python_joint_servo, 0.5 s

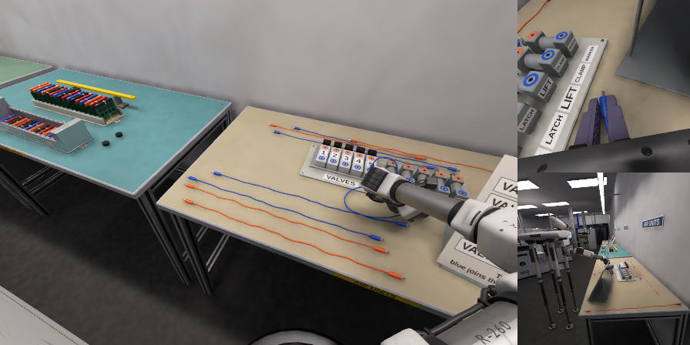R joints 53 100 -116 97 -134 86 120, 825 -249 35, 34 -74 -59, -91 -42 0, 10. Torso joints 656. Base. Camera 246 33 592, 67 29 -69, 39 -92 0
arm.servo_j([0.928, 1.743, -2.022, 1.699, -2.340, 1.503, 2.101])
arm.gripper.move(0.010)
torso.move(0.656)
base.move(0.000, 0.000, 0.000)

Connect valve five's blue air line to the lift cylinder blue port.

arm.servo_j([1.186, 1.859, -1.767, 1.844, -1.947, 1.199, 1.479])
arm.gripper.move(0.000)
